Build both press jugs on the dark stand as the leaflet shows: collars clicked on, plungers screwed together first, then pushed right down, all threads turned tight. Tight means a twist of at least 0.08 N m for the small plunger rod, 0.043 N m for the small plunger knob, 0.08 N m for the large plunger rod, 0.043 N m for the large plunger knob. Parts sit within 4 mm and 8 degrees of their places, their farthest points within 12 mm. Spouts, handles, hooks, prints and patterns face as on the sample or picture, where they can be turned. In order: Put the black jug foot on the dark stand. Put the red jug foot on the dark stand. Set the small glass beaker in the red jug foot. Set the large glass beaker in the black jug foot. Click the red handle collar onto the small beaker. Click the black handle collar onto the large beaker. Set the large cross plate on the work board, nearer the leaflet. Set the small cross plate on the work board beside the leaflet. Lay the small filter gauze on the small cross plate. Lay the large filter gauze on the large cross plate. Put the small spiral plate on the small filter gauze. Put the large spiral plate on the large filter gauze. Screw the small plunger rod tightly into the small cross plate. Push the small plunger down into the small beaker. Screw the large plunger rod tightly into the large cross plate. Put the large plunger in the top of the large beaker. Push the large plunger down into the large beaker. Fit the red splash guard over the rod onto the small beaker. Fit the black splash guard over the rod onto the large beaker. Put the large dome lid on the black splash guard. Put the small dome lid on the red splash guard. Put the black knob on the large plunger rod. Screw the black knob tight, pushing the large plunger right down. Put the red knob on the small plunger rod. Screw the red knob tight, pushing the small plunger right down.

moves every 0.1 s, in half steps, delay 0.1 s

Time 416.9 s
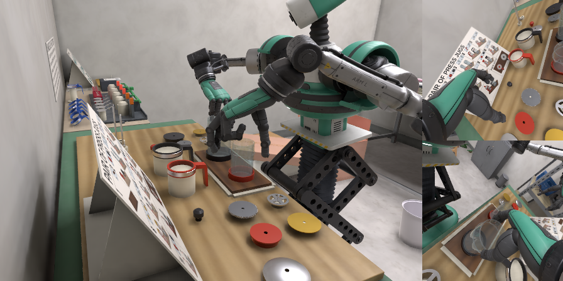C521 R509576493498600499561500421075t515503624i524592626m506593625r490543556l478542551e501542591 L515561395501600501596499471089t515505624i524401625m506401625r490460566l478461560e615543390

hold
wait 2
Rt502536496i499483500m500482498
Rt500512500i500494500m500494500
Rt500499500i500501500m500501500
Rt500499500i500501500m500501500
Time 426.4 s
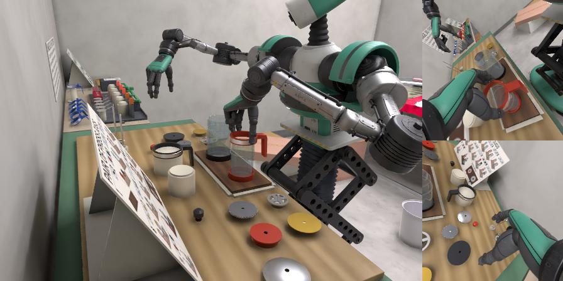C521 R456559532500600500454500411096t515491624i524603625m506603625r490541566l479539560e517534616 L525576455503600500542499409070t515495625i524410626m506409625r490458556l478458551e599557394

L500508500
hold
hold
hold
L500508500
L500520500
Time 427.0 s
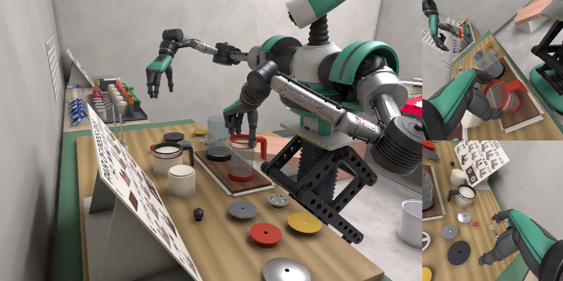C521 R456559532500600500454500411096t515491624i524603625m506603625r490541566l479539560e517534616 L525578455503600500542499409070t515495625i524410626m506409625r490458556l478458551e599558394

L500528500
L500530500
L503524500
L503518500
L502522499
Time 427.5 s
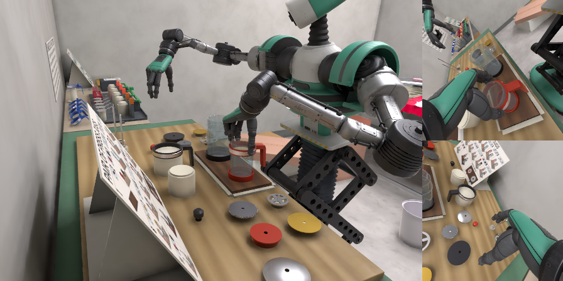C521 R456559532500600500454500411096t515491624i524603625m506603625r490541566l479539560e517534616 L524584455503600500542499409070t515495625i524410625m506409625r490458556l478458551e601559394

L500528500499500498500
L502532499
L502536499
L500536497
L500536497499500496500
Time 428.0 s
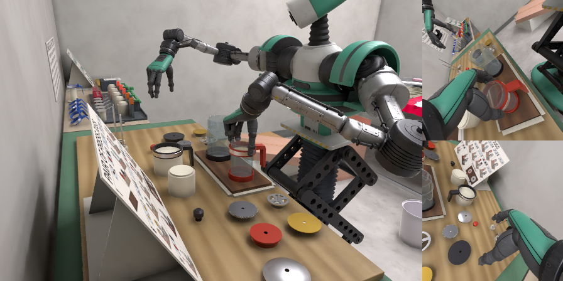C521 R457559533500600500454500411096t515491624i524603625m506603625r490541566l479539560e517534616 L524584455501600500542500409070t514496624i524411625m506411625r490458556l478458551e602560394

hold
hold
L502524496
L502514496
L502504496
L503496497
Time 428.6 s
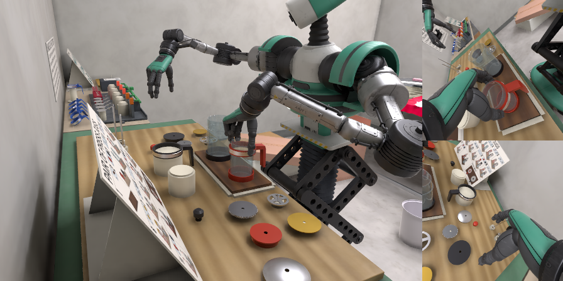C521 R456560532500600500454500411096t515491624i524603625m506603625r490541566l479539560e517534616 L524584455502600500542499409070t514496624i524411625m506411625r490458556l478458551e601560394

L502496499
hold
hold
hold
L502502499
L502504499
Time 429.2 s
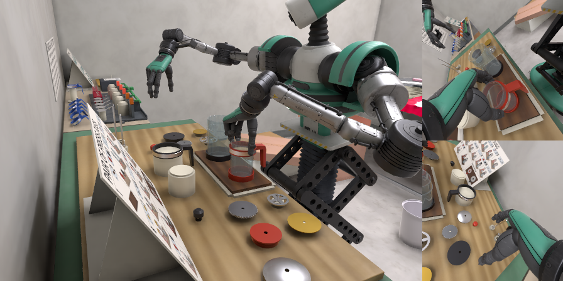C521 R456559532500600500454500411096t515491624i524603625m506603625r490541566l479539560e517534616 L525584455503600500542499409070t515496624i524411625m506410625r490458556l478458551e601560394

L502504499
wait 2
Lt501475498i499512500m500512499
L503504500t499500500i500501500m500501500
Lt500501500i500499500m500499500
Lt500501500i500499500m500499500
Lt501501500i500498500m500498500
Lt501502500i500498500m500498500
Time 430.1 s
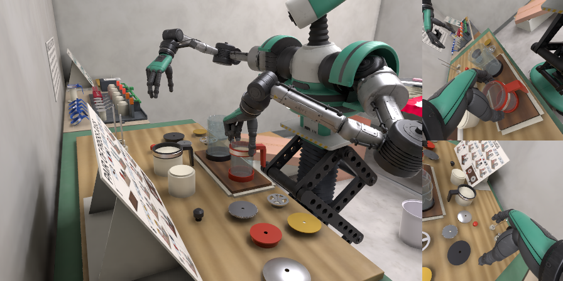C521 R456559532500600500454500411096t515491624i524603625m506603625r490541566l479539560e517534616 L525584455503600500542499409075t514498624i524408625m506408625r490458556l478458551e601560394

L500502500t501508500i500492500m500492500r500501502l501502502
Li500492500m500491500r500502506l500501503
Lt500505500i499496500m500495500l500502506
Lt500501500m500501500
Lt500499500m500502500r500500502l500500503
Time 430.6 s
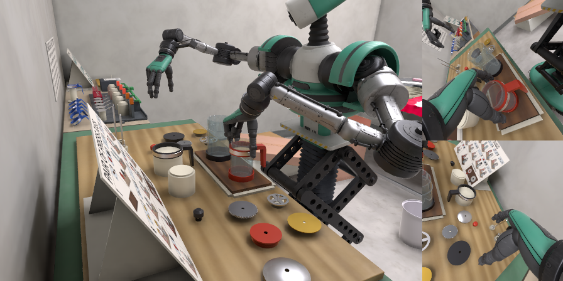C521 R456559532500600500454500411096t515491624i524603625m506603625r490541566l479539560e517534616 L525585455503600500542498409092t515506624i524400625m506399625r490460562l478460556e601560394

Lr500500502l501500502
Lr500500502
Lr500500502
Lr500500502l500500501
L500490500t500505499i500496500m500495500
L500476500t500507499i500495500m500493501
L494460502i500495499m500494500e482484497
